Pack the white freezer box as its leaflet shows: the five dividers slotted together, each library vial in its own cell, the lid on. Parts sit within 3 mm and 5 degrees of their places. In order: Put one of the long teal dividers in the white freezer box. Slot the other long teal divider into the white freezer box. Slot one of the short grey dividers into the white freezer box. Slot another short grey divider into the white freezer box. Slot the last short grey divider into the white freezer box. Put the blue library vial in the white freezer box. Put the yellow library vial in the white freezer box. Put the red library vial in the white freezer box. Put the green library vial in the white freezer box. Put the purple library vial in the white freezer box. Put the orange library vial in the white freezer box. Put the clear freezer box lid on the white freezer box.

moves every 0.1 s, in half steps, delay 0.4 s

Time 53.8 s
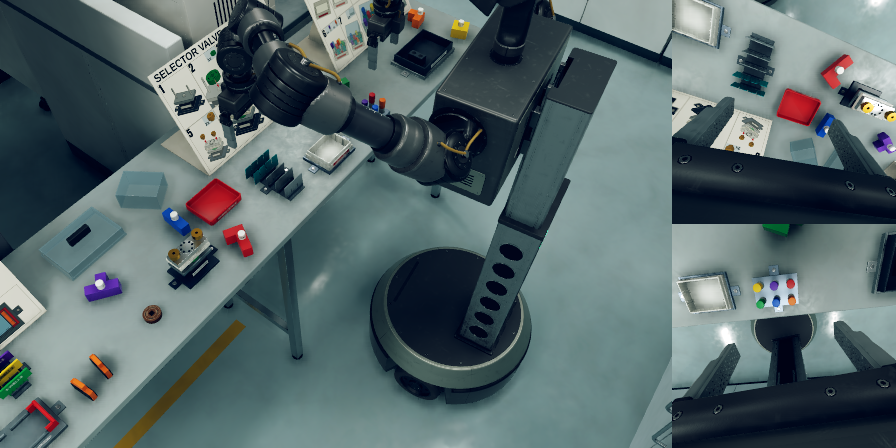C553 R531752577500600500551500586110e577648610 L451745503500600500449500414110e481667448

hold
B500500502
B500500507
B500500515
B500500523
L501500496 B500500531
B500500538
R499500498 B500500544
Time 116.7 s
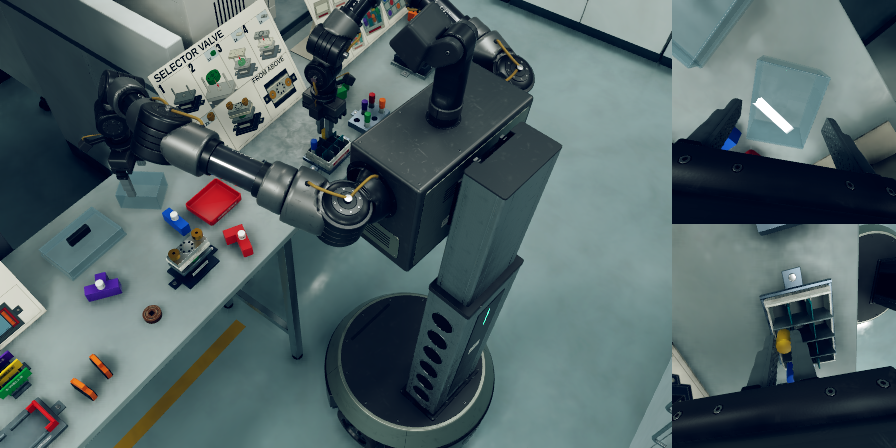C553 R493796550500600500579500439023e532692583 L374793507500600500504500600094e416708463

R511456512
R531454530
R550464553e566466534
R564482570e576478545
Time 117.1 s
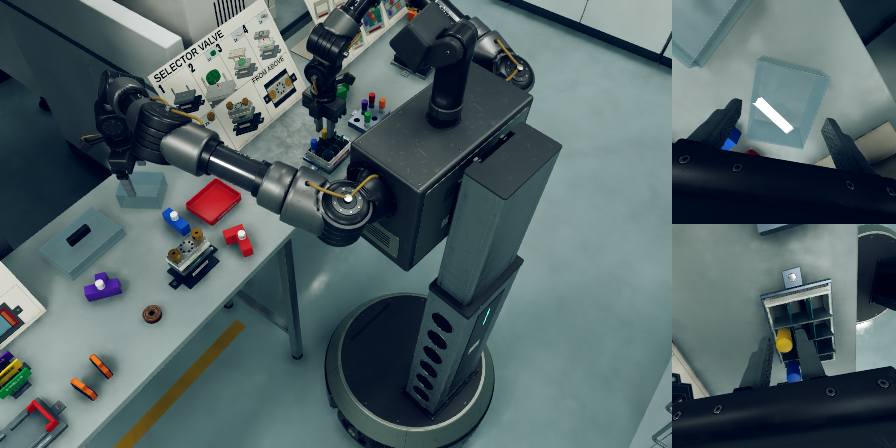C553 R493793550500600500579500439027e533690583 L374793507500600500504500600094e416708463

R571496577e582492550
R573500579e585498551
R573500579
R573498579
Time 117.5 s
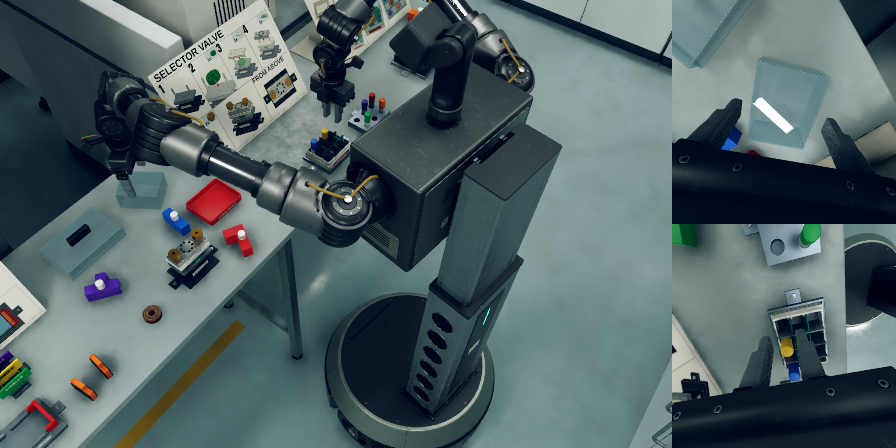C553 R501786560500600500579500439027e545684590 L374793507500600500504500600094e416708463

R569502574
R563504568e584528539
R547512553
R526526530
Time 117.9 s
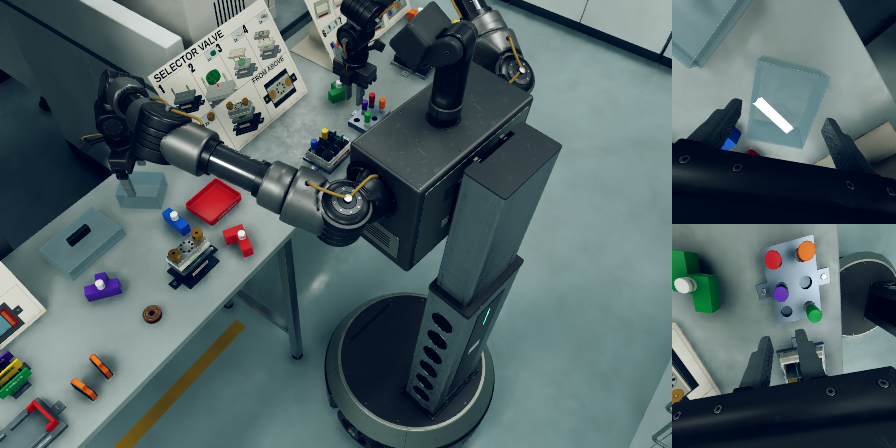C553 R516786576500600499579500439027e564684600 L374793507500600500504500600094e416708463

R510526510
R500514500
hold
hold
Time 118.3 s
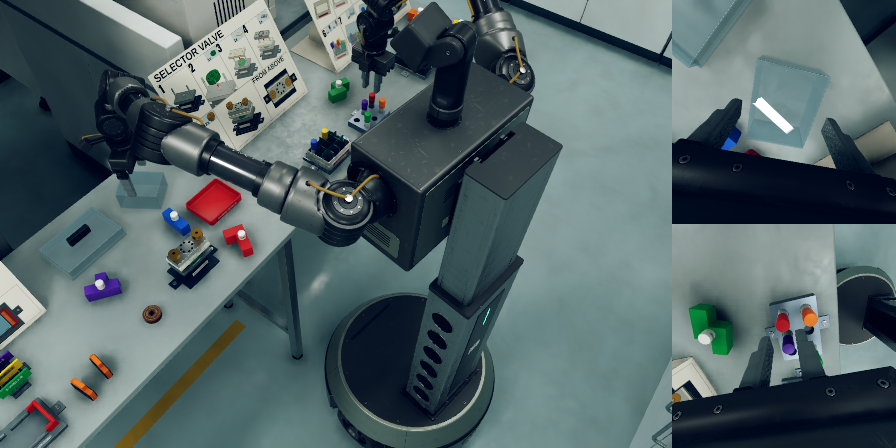C553 R526788587500600499579500439027e576689605 L374793507500600500504500600094e416708463

hold
R501514502
R500526500
R500530500
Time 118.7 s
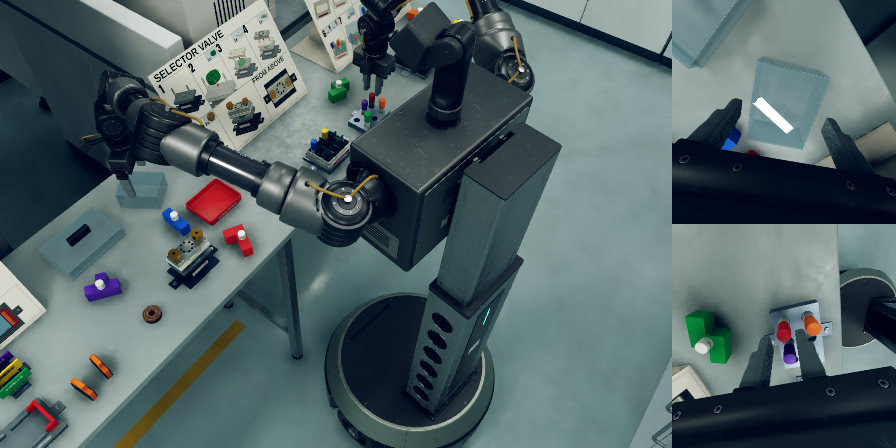C553 R526791587500600500579500439027e576691607 L374793507500600500504500600094e416708463

R500526500
R500516500
R502506499
hold
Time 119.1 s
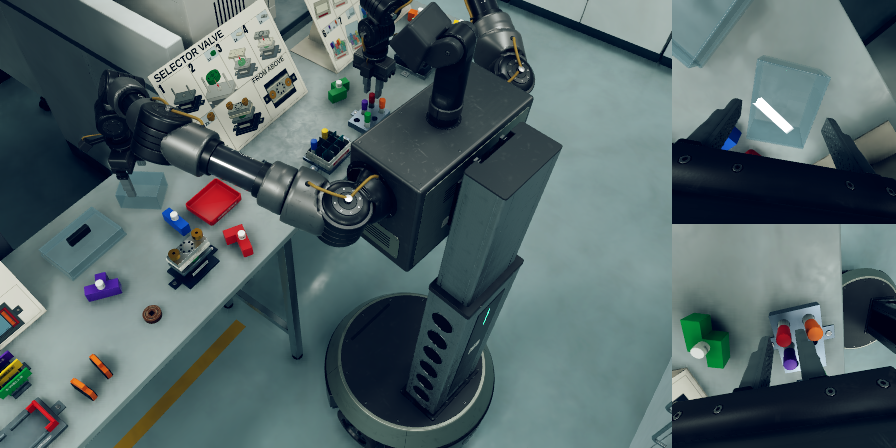C553 R526794587500600500579500439027e575693607 L374793507500600500504500600094e416708463

R502500499500500500473
R500500500
hold
hold
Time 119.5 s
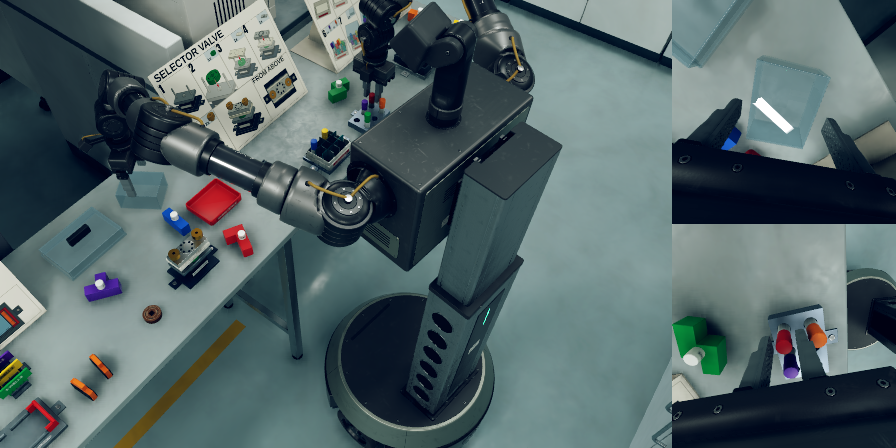C553 R526797587500600500579500439027e574696608 L374793507500600500504500600094e416708463

hold
hold
hold
hold
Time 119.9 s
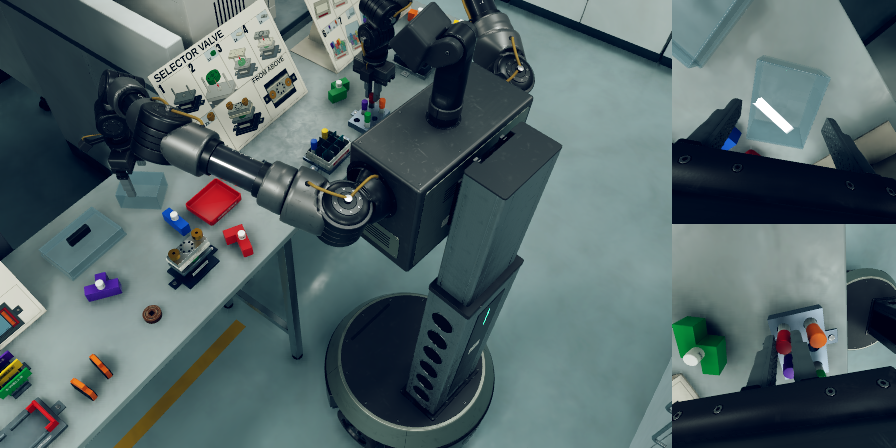C553 R526797587500600500579500439016e574696608 L374793507500600500504500600094e416708463

R500478500
R500456500
R500428500
R499414496
R485418479e500440473
R470438457
R451466434
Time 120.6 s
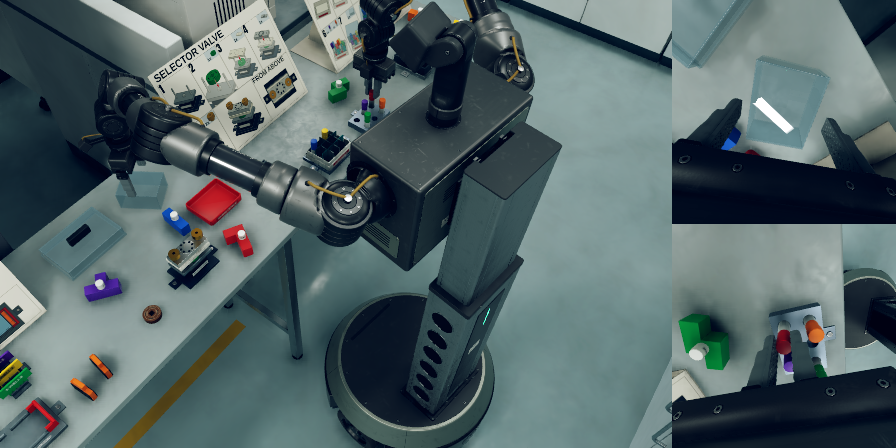C553 R526791587500600500579500439016e577691607 L374793507500600500504500600094e416708463

R441488419500500500500
R436500413
R437500410e410490456
R437500410e410490449
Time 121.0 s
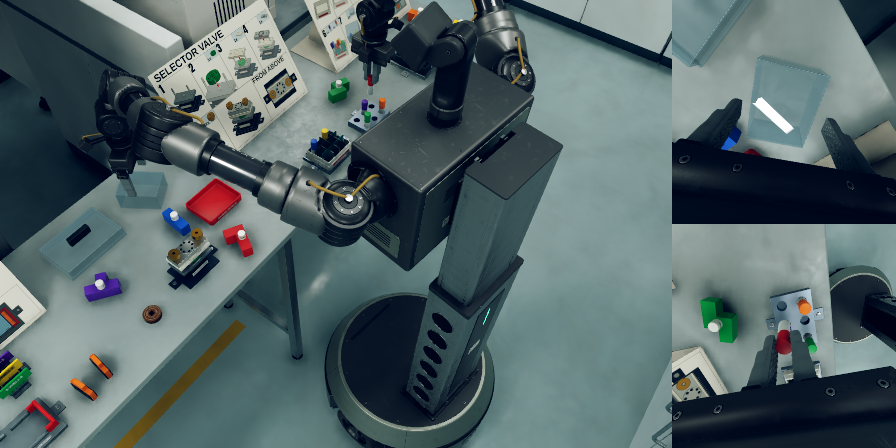C553 R522776582500600500579500439016e573681601 L374793507500600500504500600094e416708463

R435500408e412494445
R437500410
R439502413
R453512433
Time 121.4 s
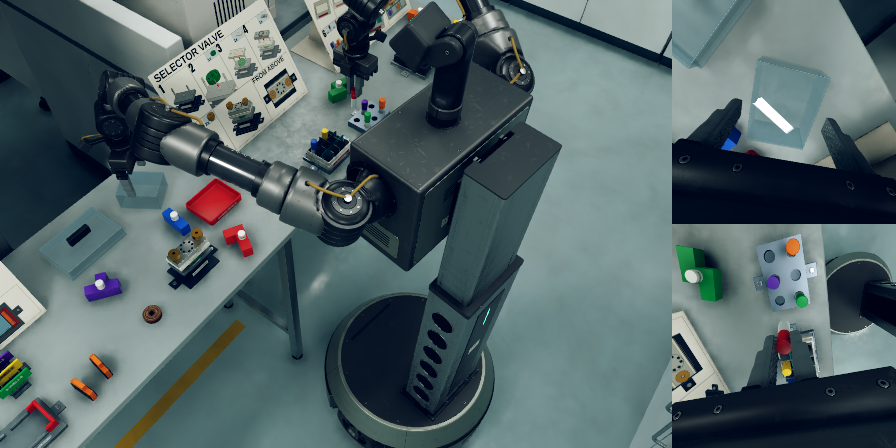C553 R511776566500600500579500439016e559679595 L374793507500600500504500600094e416708463

R468526454
R485536479
R497538495
R501524502
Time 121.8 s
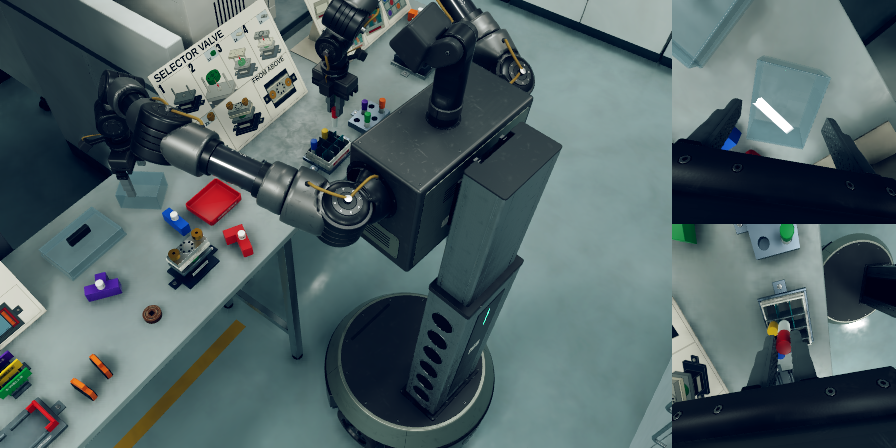C553 R497776546500600500579500439016e538680581 L374793507500600500504500600094e416708463

hold
hold
hold
R500510500
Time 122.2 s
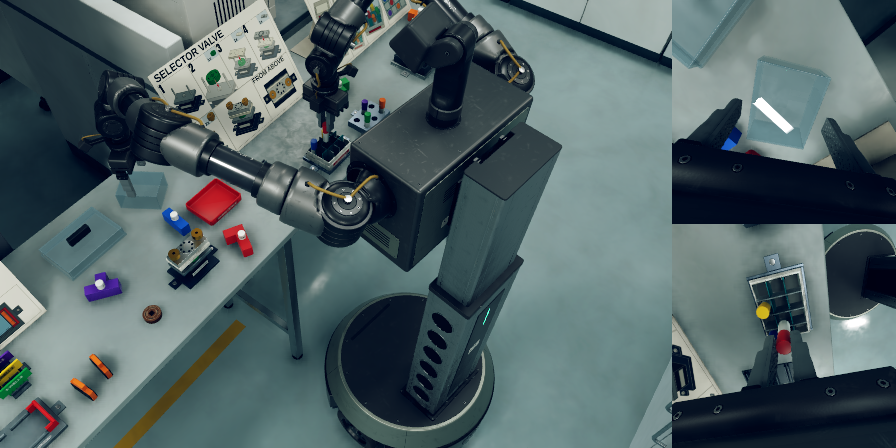C553 R494782542500600500579500439016e534684579 L374793507500600500504500600094e416708463

R500522500
R500532500
R500536500
R500538500
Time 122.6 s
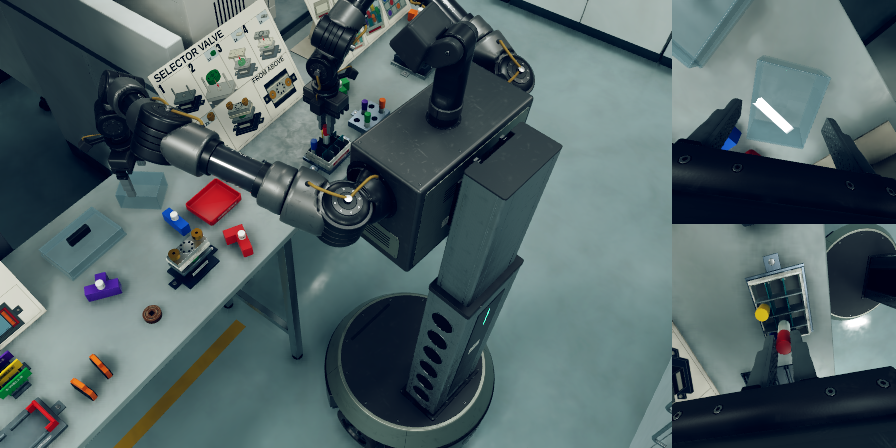C553 R494784542500600500579500439016e533685580 L374793507500600500504500600094e416708463

R500538500e486522498
R501528502
R502518499
R502508499
